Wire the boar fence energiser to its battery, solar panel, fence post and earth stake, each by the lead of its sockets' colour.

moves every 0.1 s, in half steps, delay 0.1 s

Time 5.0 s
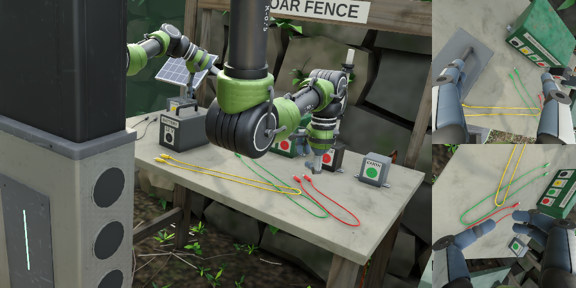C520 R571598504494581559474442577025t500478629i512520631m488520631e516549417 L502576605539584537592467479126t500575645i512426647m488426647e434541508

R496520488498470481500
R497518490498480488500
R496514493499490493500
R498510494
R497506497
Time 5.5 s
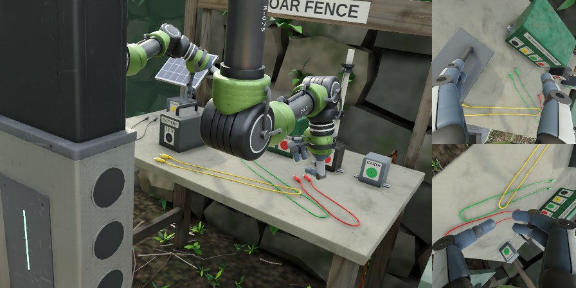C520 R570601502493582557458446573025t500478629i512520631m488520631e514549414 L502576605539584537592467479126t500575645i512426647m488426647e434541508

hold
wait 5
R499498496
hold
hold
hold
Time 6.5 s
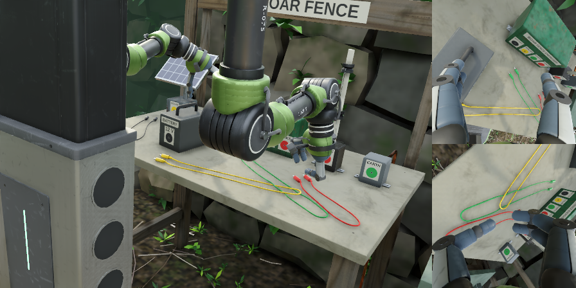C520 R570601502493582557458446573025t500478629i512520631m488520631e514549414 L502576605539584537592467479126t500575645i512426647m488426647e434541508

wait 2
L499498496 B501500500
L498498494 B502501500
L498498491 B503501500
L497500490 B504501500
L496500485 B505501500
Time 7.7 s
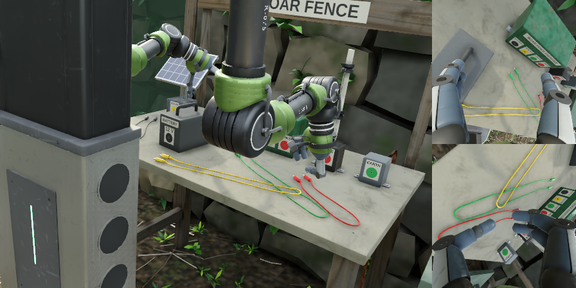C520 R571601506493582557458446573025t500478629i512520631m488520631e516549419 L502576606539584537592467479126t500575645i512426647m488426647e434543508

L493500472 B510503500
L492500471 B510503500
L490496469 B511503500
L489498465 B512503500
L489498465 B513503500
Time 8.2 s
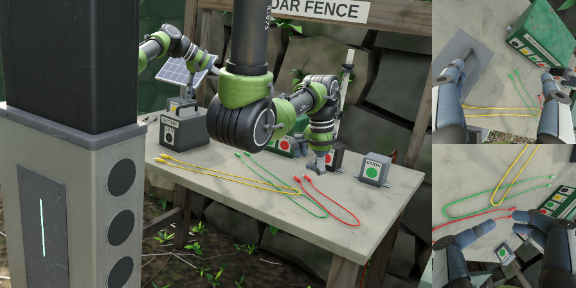C520 R573601512493582557458446573025t500478629i512520631m488520631e517549425 L502576606539584537592467479126t500575645i512426647m488426647e434545509

L490500462 B513504500
L490500462 B514504500
L487498462 B514504500
L486498460 B515504500
L486498457 B515504500
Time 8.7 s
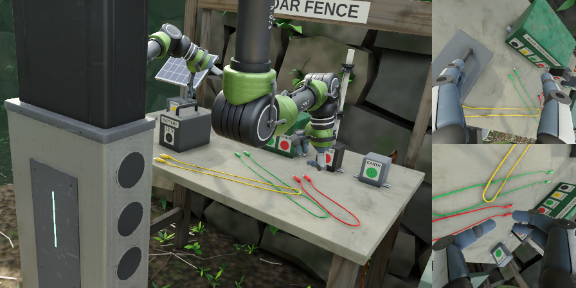C520 R575601520493582557458446573025t500478629i512520631m488520631e520549433 L503576606539584537592467479126t500575645i512426647m488426647e433547510

L487498456 B515504500
L487500456 B516505500
L486498455 B516505500
L485500456 B516505500
L485500456 B516504500
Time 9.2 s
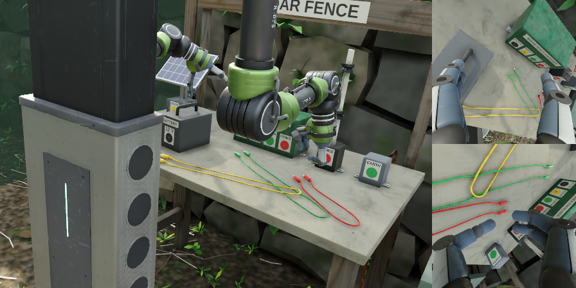C520 R578601529493582557458446573025t500478629i512520631m488520631e522549442 L503576607539584537592467479126t500575645i512426647m488426647e433548510

L486498455 B517504500
L488498453 B516505500
L488498453 B516505500
L485500453 B516505500
L485498453 B516504500
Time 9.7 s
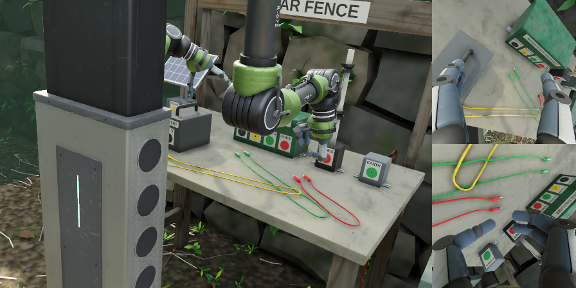C520 R580601538493582557458446573025t500478629i512520631m488520631e525549451 L503576607539584537592467479126t500575645i512426647m488426647e432549511

L486498455 B516504500
L486500455 B516504500
L487498456 B515505500
L487500459 B515504500
L487498459 B515504500
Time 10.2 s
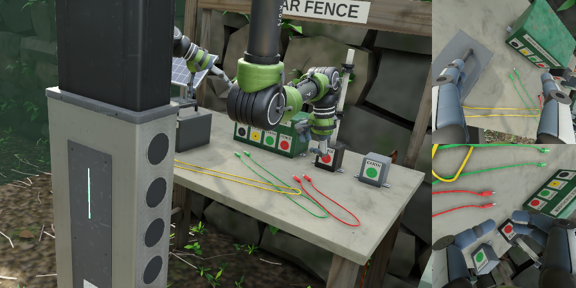C520 R583601546493582557458446573025t500478629i512520631m488520631e527549459 L503576606539584537592467479126t500575645i512426647m488426647e431549511

L487498459 B514504500
L488500460 B513504500
L487498462 B513504500
L488498463 B512504500
L489498468 B511503500
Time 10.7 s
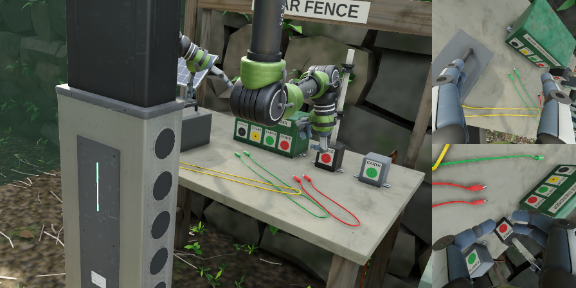C520 R585601554493582557458446573025t500478629i512520631m488520631e529549467 L502576606539584537592467479126t500575645i512426647m488426647e430548511

L490500469 B511503500
L490500469 B511503500
L492500471 B510503500
L491500474 B508502500
L493498475 B507502500
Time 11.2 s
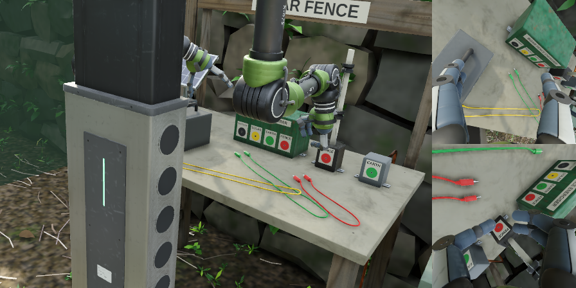C520 R587602560493582556458446573025t500478629i512520631m488520631e531549472 L502577606539584537592467479126t500575645i512426647m488426647e429547511

L494498477 B507502500
L494498479 B507502500
L495500484 B505501500
L496500488 B504501500
L496498488 B503501500
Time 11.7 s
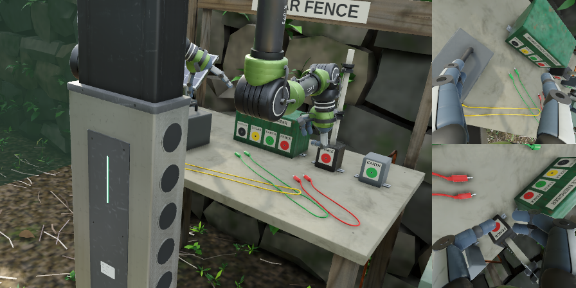C520 R588602563493582556458446573025t500478629i512520631m488520631e532549475 L502576606539584537592467479126t500575645i512426647m488426647e428546511

L497498490 B503501500
L496498493
hold
hold
L499498498
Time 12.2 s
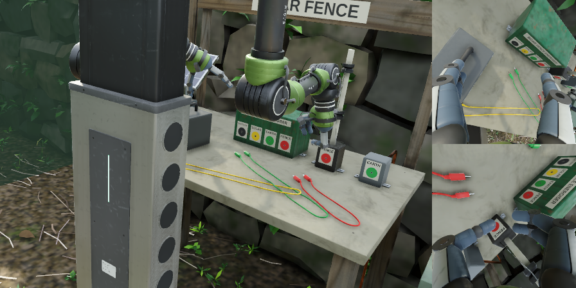C520 R588601563493582557458446573025t500478629i512520631m488520631e532549476 L502576605539584537592467479126t500575645i512426647m488426647e428545511

R499498498
Re501512502 Le503514503
R499496498e501524502 L499498498e501524504
Re501534502 Le502536506
Re503542503 L499496498e504544507
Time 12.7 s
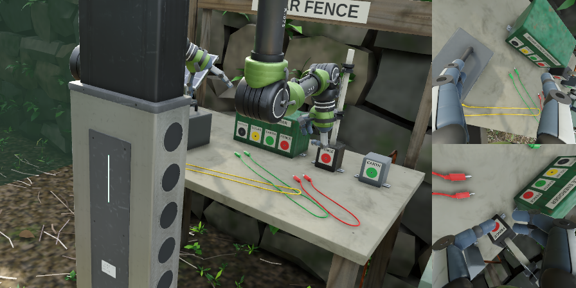C520 R588601563493582557458446573025t500478629i512520631m488520631e532552476 L502576605539584537592467479126t500575645i512426647m488426647e428548512

Re504546505 Le505550509
Re505550506 Le504554512
R499498498e505552506 Le506556513
Re506552508 L499498498e507556515
Re506548508 Le507552515
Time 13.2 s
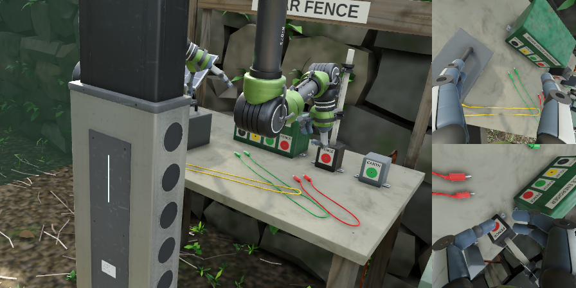C520 R588601563493582556458446573025t500478629i512520631m488520631e533562477 L502576606539584537592467479126t500575645i512426647m488426647e429559514

R499500498e506542508 L499500498e506546513
R499500498e506534508 Le504538512
Re505526506
hold
hold
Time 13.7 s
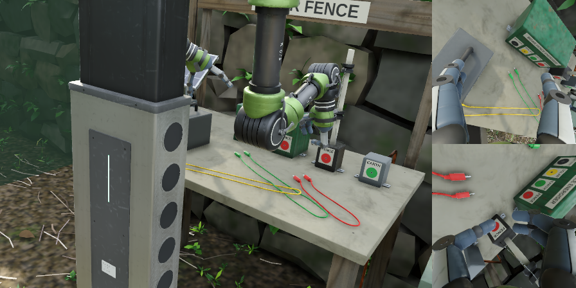C520 R588601563493582557458446573025t500478629i512520631m488520631e534569478 L502576606539584537592467479126t500575645i512426647m488426647e430566516

hold
hold
R498494494
R497486490500498500500
R496480485497492497500
R496480485496484495500
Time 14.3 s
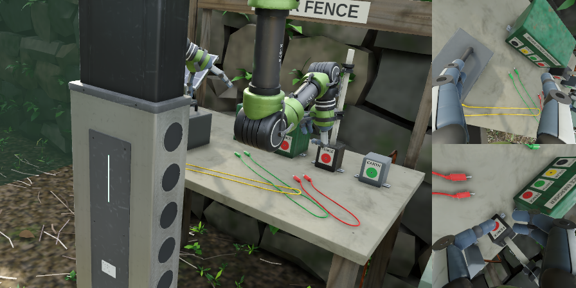C520 R588600562492582556457446573025t500478629i512520631m488520631e534569478 L502576606539584537592467479126t500575645i512426647m488426647e430567516

R497482484495474491500
R499484486494468489500
R499488486493464488500
R501490486493462488500
R501494486491462486500
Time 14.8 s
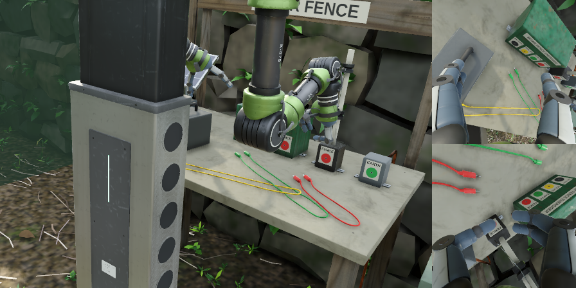C520 R587597559487585550439453564025t500478629i512520631m488520631e534569478 L502576606539584537592467479126t500575645i512426647m488426647e430567516

R501498486490460488500
R501500489490460488500
R501502489490460488500
R502506490491460486500
R502508490491458486500
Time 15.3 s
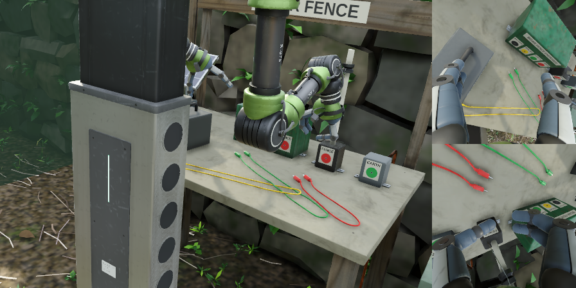C520 R588597557482590540420463547025t500478629i512520631m488520631e534569478 L502576606539584537592467479126t500575645i512426647m488426647e430567516

R502510490491458486500
R501510492491458486500
R502512493491460486500
R502514493491460486500
R504516492493460488500
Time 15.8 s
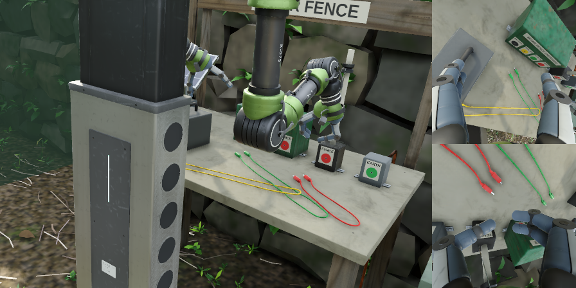C520 R588600555480594528407473523025t500478629i512520631m488520631e534569478 L502576606539584537592467479126t500575645i512426647m488426647e430567516

R504516492493460488500
R504518492491460486500
R502520493491460486500
R502522493491460486500
R503524495493460488500
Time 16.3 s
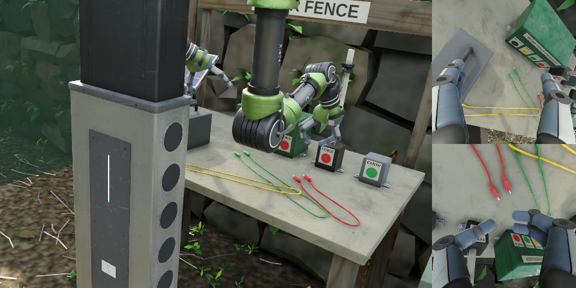C520 R589604554482597517402482497025t500478629i512520631m488520631e533569476 L502576606539584537592467479126t500575645i512426647m488426647e430567516

R503528495493460488500
R501530494493462488500
R501532494493464488500
R501536494493466488500
R502538496495474491500
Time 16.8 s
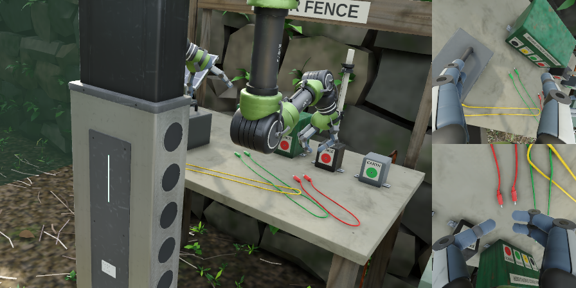C520 R590610553487599508405489472025t500478629i512520631m488520631e531569474 L502576606539584537592467479126t500575645i512426647m488426647e430567516

R502538496496482495500
R500532497
R500526497
R499516496
hold
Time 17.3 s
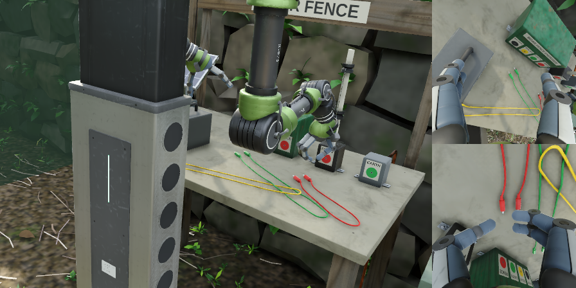C520 R591617552488599505407491464025t500478629i512520631m488520631e531569474 L502576606539584537592467479126t500575645i512426647m488426647e430567516

hold
R499500498
hold
hold
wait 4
R499516498
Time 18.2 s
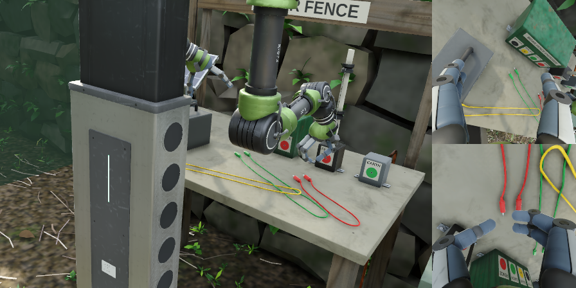C520 R590617552488599505407491465025t500478629i512520631m488520631e531569474 L502576606539584537592467479126t500575645i512426647m488426647e430567516

R499534498502502499500
R500548497
R500554497500502497500
R500554497500502497500
R500554500
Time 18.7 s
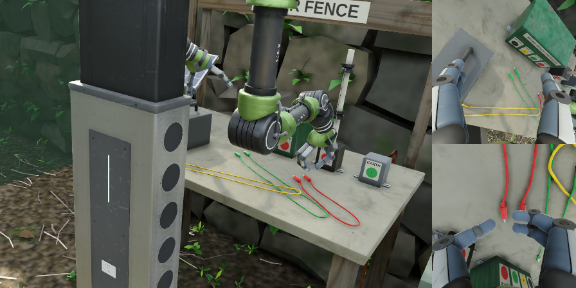C520 R591626552489599505407492465025t500478629i512520631m488520631e530569473 L502576606539584537592467479126t500575645i512426647m488426647e430567516

R500550500
R499544498
R499534498
R499526498
hold
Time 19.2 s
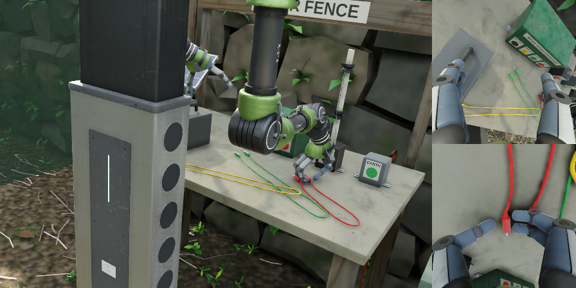C520 R591634552490599505406492466024t500479628i512520631m488520631e530569473 L502576606539584537592467479126t500575645i512426647m488426647e430567516

hold
R497510497t500498502
hold
hold
hold
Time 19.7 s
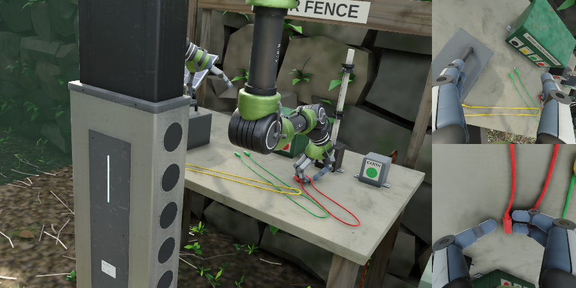C520 R591634553490599506406492466023t500480628i512520631m488520631e531569474 L502576605539584537592467479126t500575645i512426647m488426647e430567516

Rt500497503
Rt500503502i500495500m500495500
hold
Rt500504501i500495500m500495500
Rt500504501i500495500m500495500
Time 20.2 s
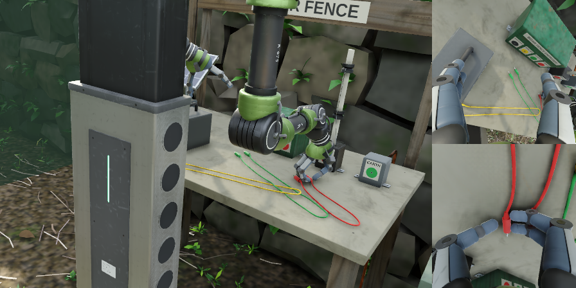C520 R591634553490599506406493466015t500484628i512516631m488516631e531569474 L502576605539584537592467479126t500575645i512426647m488426647e430567516

Rt500503501i500495500m500495500
Rt500503502i500495500m500495500
Rt500500502i500495500m500498500
Rt500499501i500499499m500499499
Rt500502499i500498498m500497498
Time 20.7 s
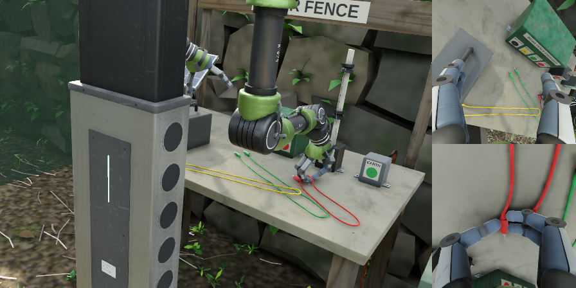C520 R591634553491599506406493466008t500487628i512511631m488512631e531569473 L502576605539584537592467479126t500575645i512426647m488426647e430567516

Rt500504497i500497497m500496497
Rt500505498i500496498m500496498
Rm500496498
hold
hold
R496496495t500507497i500494497m500494497
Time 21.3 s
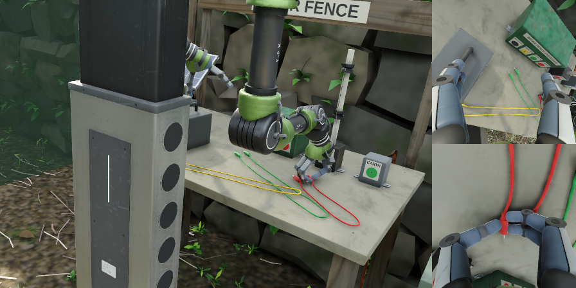C520 R591635553490599506406493466006t500488627i512511630m488511630e531569473 L502576606539584537592467479126t500575645i512426647m488426647e430567516

R496488495500502503500t500508496i500493497m500492497
R499476496501506504500t500509495i500492496m500492496
R502466499502512509500
R503462500503518513500i500492496m500492496
R504462502504524517500
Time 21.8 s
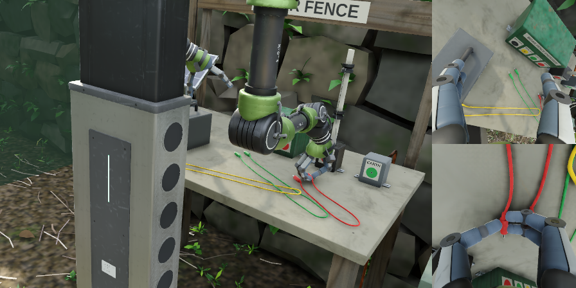C520 R591631552487599507405490470005t500489627i512510630m488511630e531569474 L502576606539584537592467479126t500575645i512426647m488426647e430567516

R505466503504528520500
R507468505505530522500
R507472505506530523500
R508476504506530523500
R509478505506530523500
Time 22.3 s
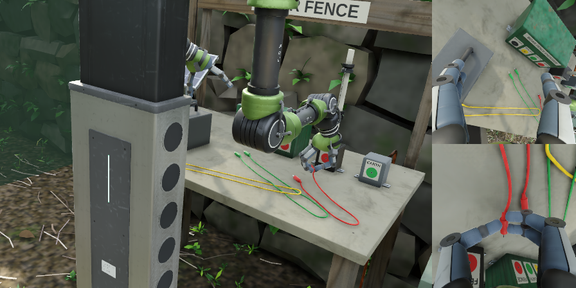C520 R592625553475596514404476488005t500489627i512510630m488511630e534569478 L502576606539584537592467479126t500575645i512426647m488426647e430567516

R508482506505532525500
R508484506505532525500
R509486508505532525500
R509488511505532525500
R510492512505532522500
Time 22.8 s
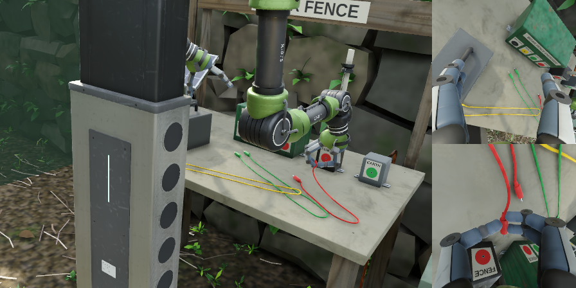C520 R594622555463590524408460508005t500489627i512510630m488511630e538568482 L502576606539584537592467479126t500575645i512426647m488426647e430567516

R510494515505532522500
R510496515505530522500
R511498517505530522500
R511502520505528522500
R511506522505528522500
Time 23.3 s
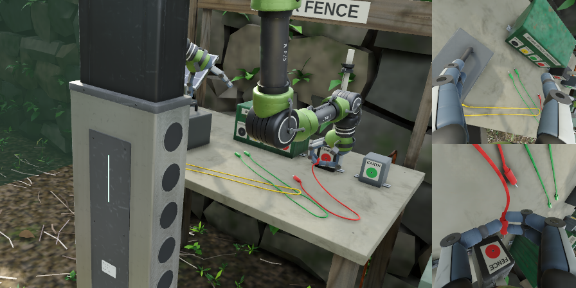C520 R596621559456582536419446525005t500489627i512510630m488511630e543568485 L502576606539584537592467479126t500575645i512426647m488426647e430567516

R513508525505526519500
R512512527503520513500
R510512528502512509500
R507512525
R506510521
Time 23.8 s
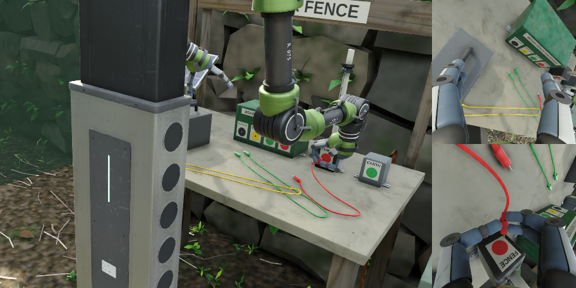C520 R598623564453577544430438534005t500489627i512510630m488511630e547567489 L502576606539584537592467479126t500575645i512426647m488426647e430567516

R503506513
hold
hold
hold
hold
hold
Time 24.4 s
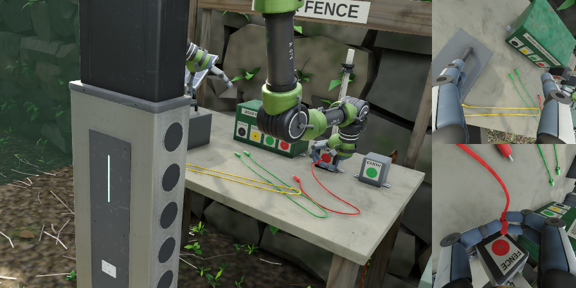C520 R599624567453576544431437535005t500489627i512510630m488511630e549566491 L502576605539584537592467479126t500575645i512426647m488426647e430567516

hold
R507500505498502501500
R513500510495504504500
R520500515494504505500
R520500515494504505500 L499500498
R517500515
R512500511
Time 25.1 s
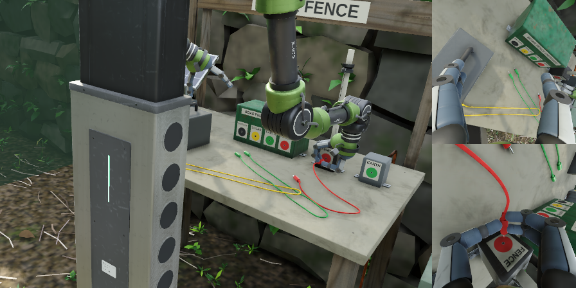C520 R602624569452576543433436538005t500489627i512510630m488511630e553564495 L502576606539584537592467479126t500575645i512426647m488426647e430567516

R509498511
R509498511
R509498514
R509498514
hold
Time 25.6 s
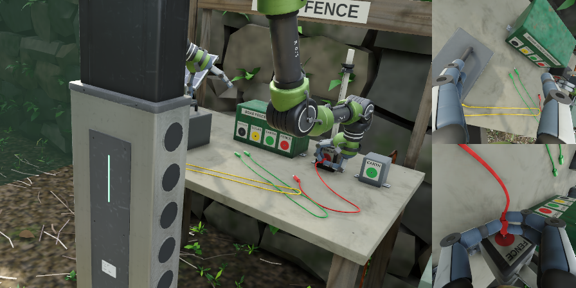C520 R604624572452576543434436539005t500489627i512510630m488511630e556563497 L502576605539584537592467479126t500575645i512426647m488426647e430567516

R504498505
hold
hold
hold
R504498505t500514490i500487492m500487492
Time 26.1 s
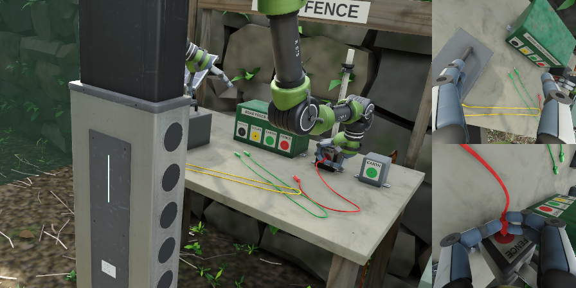C520 R605624573452576543433436539005t500489627i512510630m488511630e556563498 L502576605539584537592467479126t500575645i512426647m488426647e430567516

R505498506498500501500t500519485i500483489m500482489
R506498508t500519485m500482488
R509498508
R510496510497498500500t500517488i500482489
R513496513
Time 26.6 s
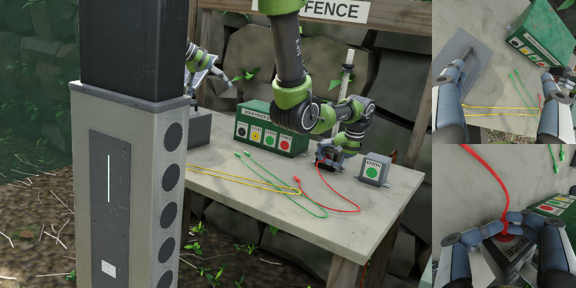C520 R605625574451576542434436539002t500491625i512510630m488511630e558562499 L502576605539584537592467479126t500575645i512426647m488426647e430567516

R513496515
R514496517500500500500
hold
R510496510502502499500
R510496510
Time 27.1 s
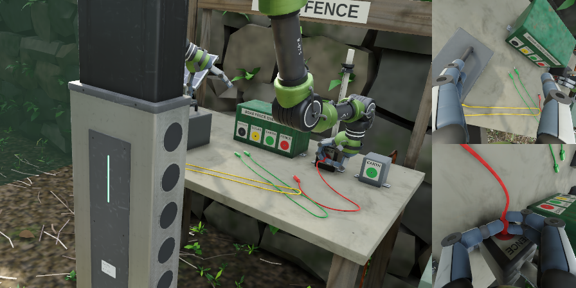C520 R606625575451577541434436540002t500491625i512510630m488511630e559561501 L502576605539584537592467479126t500575645i512426647m488426647e430567516

hold
hold
R505496503
R502496499t500513492i500485491m500485492
R499496496t500510495i500488493m500488494
Rt500507497i500491495m500491495
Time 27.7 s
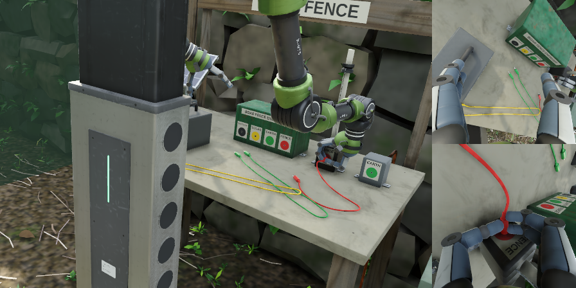C520 R606625575451577542434437540002t500491625i512510630m488511630e558562500 L502576605539584537592467479126t500575645i512426647m488426647e430567516

R499498496t500504499i500494496m500493496
Rt500501501i500496498m500495498
Rt500500501i500497498m500497498
Rt500500501
R497500497t500501500m500496498
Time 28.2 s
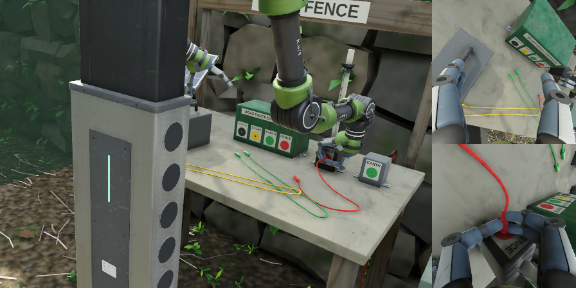C520 R606624574452577542434437540005t500489628i512511631m488511631e558562500 L502576606539584537592467479126t500575645i512426647m488426647e430567516

hold
Rt500501500i500498498m500497498
Rt500496501i500503499m500502499
Rt500491502i500508500m500507500
Rt500490502i500509500m500509500
Rm500508500
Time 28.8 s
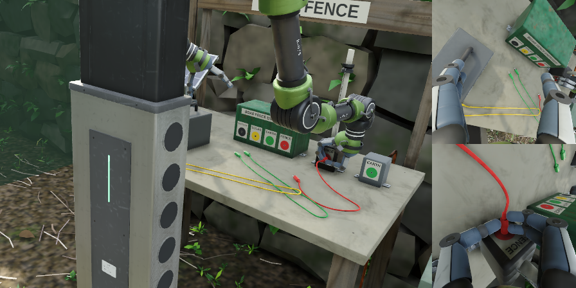C520 R606624574451577542434437540015t500483629i512515631m488515630e558562499 L502576605539584537592467479126t500575645i512426647m488426647e430567516

Rm500504500
hold
hold
R500492497
R501484492
R499476486500496497500
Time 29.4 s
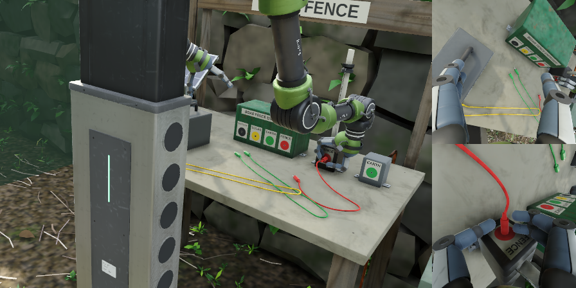C520 R606624574451577542434437540025t500478630i512520631m488521630e558562499 L502576605539584537592467479126t500575645i512426647m488426647e430567516

R496468480499492493500
R493464475498486488500
R487462472497480484500
R482464468498476481500
R478468469498474478500
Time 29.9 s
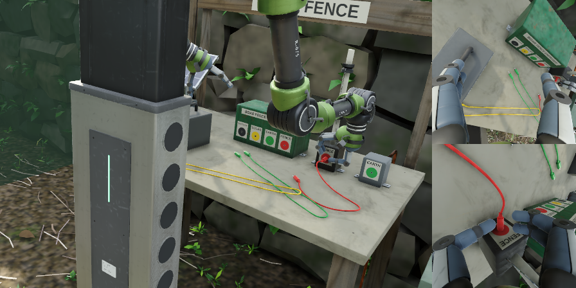C520 R605618569454580537426442534025t500478630i512520631m488521630e554564496 L502576605539584537592467479126t500575645i512426647m488426647e430567516

R475472469497472477500
R472476472497472477500
R470480470497472477500
R468482470497470477500
R466484471497470474500
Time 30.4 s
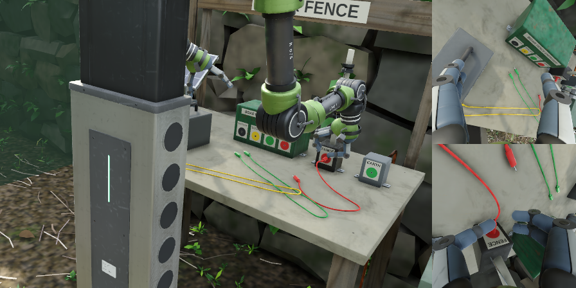C520 R600613563461588527413455520025t500478630i512520631m488521630e546567490 L502576605539584537592467479126t500575645i512426647m488426647e430567516

R464488472497470474500
R464492472497470474500
R464494472497470477500
R463498473497470477500
R464500475497470477500
